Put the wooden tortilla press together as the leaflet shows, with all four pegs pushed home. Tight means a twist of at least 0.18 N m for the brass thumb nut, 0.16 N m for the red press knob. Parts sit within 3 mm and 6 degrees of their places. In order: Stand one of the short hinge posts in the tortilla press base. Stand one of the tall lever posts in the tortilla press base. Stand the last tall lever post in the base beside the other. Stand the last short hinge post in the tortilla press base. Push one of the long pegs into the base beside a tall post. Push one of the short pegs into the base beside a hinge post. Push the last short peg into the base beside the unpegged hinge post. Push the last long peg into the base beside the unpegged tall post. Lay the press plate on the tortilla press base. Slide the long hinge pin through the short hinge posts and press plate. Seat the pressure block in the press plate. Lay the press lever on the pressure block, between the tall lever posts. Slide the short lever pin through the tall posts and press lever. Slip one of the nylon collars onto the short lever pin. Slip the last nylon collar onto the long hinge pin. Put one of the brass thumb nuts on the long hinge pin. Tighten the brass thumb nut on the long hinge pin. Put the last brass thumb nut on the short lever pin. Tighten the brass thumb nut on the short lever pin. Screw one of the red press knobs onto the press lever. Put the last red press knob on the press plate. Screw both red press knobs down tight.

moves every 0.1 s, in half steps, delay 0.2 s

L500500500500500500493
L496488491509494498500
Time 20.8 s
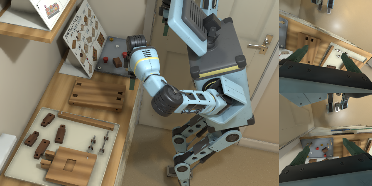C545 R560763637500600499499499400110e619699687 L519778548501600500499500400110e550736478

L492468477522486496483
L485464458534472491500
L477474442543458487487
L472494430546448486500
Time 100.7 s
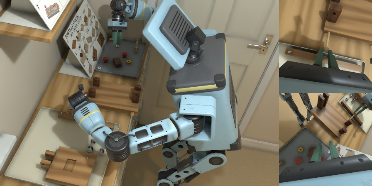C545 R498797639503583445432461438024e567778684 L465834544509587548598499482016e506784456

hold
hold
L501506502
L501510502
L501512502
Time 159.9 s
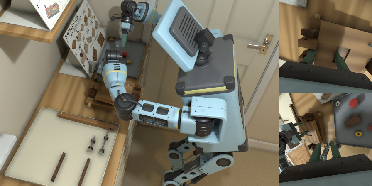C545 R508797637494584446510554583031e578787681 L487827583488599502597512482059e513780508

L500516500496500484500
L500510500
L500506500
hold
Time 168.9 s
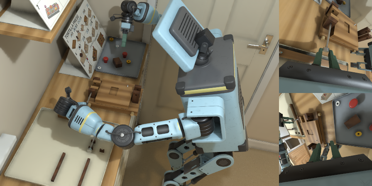C545 R508797637494584446510554583031e578787681 L465829545537570561592466483021e513793475

L506500531
L506500531
L506500531
L505500533
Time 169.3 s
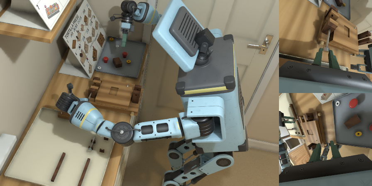C545 R508797637494584446510554583031e578787681 L467829552537570561592466483021e513793480

L505500533
L505500533
L505500533
L505500533
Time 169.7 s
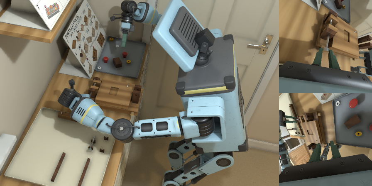C545 R508797637494584446510554583031e578787681 L468829559538570561592466483021e512793484

L506500531
L506500529500498500500
L505500526
L503500519
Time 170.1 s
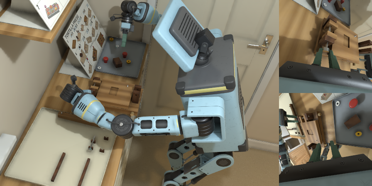C545 R508797637494584446510554583031e578787681 L469829566538570561592466483021e512792489

L501500511
hold
hold
R496514507505512491503
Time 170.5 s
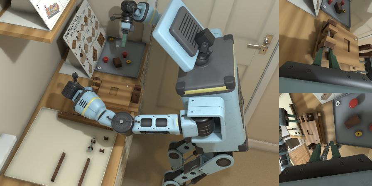C545 R508797637494584446510554583031e578787681 L470829570537570561592465483021e513792492

R494530515508524479509 L500500500500500500513
R490542520512536472500
R489552526516544467506 L499494498
R488556528516548467500 L493466488
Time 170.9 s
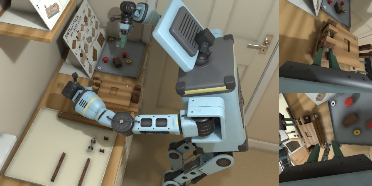C545 R507800638495586449521551584040e577787681 L470829570537570561592465484021e513792492

R488554528517550469507 L489438474500498500500
R488554528519548470500e489496495 L503434453496492499500
R489554526520548472506 L521446433490484497500
R489554524519546476500 L533460420489478495500
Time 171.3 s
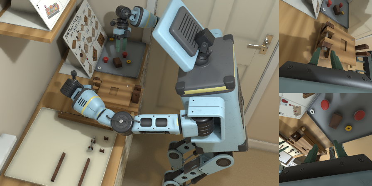C545 R504812644501592460560531573053e575788679 L468822567537570561593466484034e512789490

R489556524519544478500 L542470416489474495500
R492554521517536484500 L547476414487470494500
R494548513513524491500 L551476408487468494500
R498534506505514495500 L553476403490466493500
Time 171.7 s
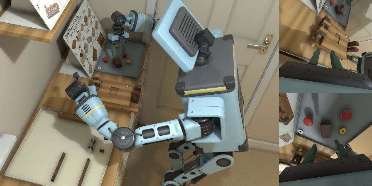C545 R502823649507595470584510553059e572789677 L474813553530573561593463499034e514790466

R499514502 L553474401490466493500e554478389
L553474401490466493500
L553474403491466493500
L548478412493468494500
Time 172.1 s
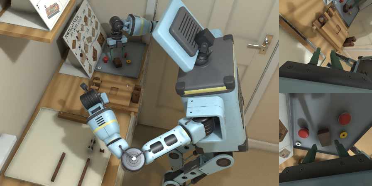C545 R501832652510597476592500538059e571791676 L486807530516579560587461529034e524788441

L539480430493474494500
L525488455497484497500
L509496482
hold
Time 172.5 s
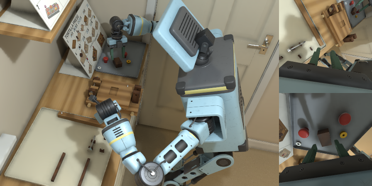C545 R501832652510597476592500538059e571790676 L496801511505582557576460551034e538782422

hold
R500502500
R500516500
R502534499501498498500
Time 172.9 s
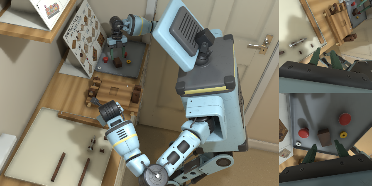C545 R501832652510597476592500539059e571790676 L497801509503582557575460553034e541781420

R502542499
R499538502502500501490
R499524502
R501510498500500500460
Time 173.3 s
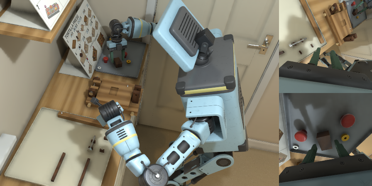C545 R502837652511597476592499539059e571793676 L497801509503582557575460553034e540781420

R501504498500500500460
R501504498500500500490
R500504500500500500490 L500500500
R500504500500500500490
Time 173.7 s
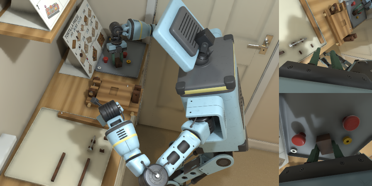C545 R501841652510597477592500539039e572794675 L497801509503582557575460553034e540781420

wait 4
R500480500
R500454494
R498434470500508500500
R498434441500514500500
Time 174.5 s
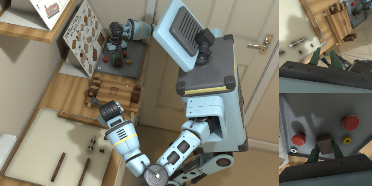C545 R501840652510597477592500539039e572793676 L497801509503582557575460553034e541781420

R496448412500520500500
R497468393500524500500
R497476387500526500500
R497474385500528500500
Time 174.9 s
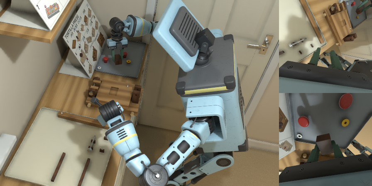C545 R501827640508597476595500530039e569790675 L497800509503582557575460553034e540781420

R497474385500528500500
R497476387500526500500
R495476386498526499500
R497478387498526499500
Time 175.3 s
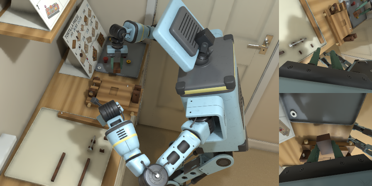C545 R500821614503597476600500509039e560792667 L497801509503582557575460553034e540781420

R497488393498526499500
R496498403498524501500
R498516435498516499500
R500530469
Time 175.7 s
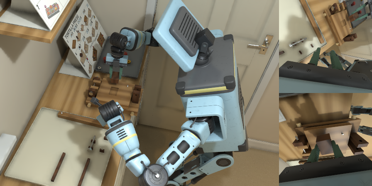C545 R500817590499597475599499490039e549792655 L497801509503582557575460553034e540781420

R501524490500502500500
hold
hold
hold
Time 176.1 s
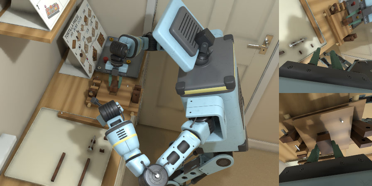C545 R499821580497597475598498482039e547795650 L497801509503582557575460553034e540781420

R496512499513500514500
R494522498526500526500
R497520497520500518500
R499516498
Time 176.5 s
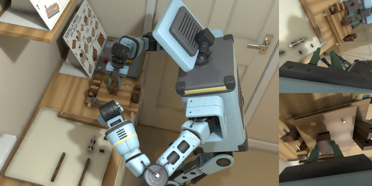C545 R499823580490598482598507482039e547795649 L497801509503582557575460553034e540781420

R503510497
R506504493
R504504495493500494500
R500508500487502488500
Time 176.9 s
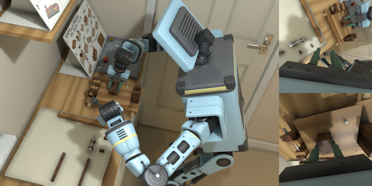C545 R499826579485598488598513483039e546795648 L497801509503582557575460553034e540781420

R499512502483502485500
R497514503485500485500
R498508501492500491500
R499504502
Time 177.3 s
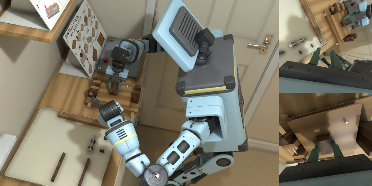C545 R499828579492598480598504481039e547797649 L497801509503582557575460553034e540781420

R500502500500500500500
hold
L497504503496498499503
L483518516487490494500
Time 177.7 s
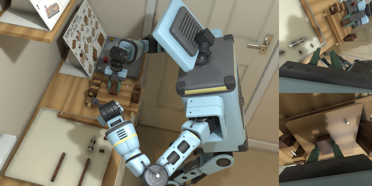C545 R499829579496597475598499481039e548798649 L497801509503582557575460553034e541781420

R500502500502500501504 L466536532478480490505
L450554550466470486500
R499502502500500500513 L441564560458462486500
R499500502 L436566563456458487500
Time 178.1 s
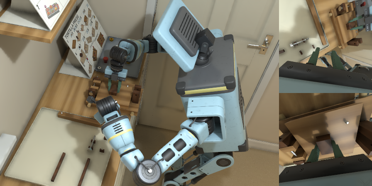C545 R499829579496597476598499481039e548798649 L492806513503588547566463565039e534782426

R499488504 L437564561457458492505
R504458509 L442564556457460496500
R508430523498502501500 L450564550463464500500
R519430549491506504500 L465556534475474501500
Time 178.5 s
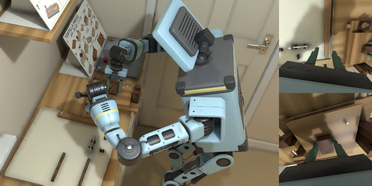C545 R499827580496597476598499481052e548798649 L479821527502599516539484591044e518783450

R533442574486510504500 L481544517487486502500
R541452589484512506500 L491526508495494503500
R543456591482512505500
R543456591480512505500
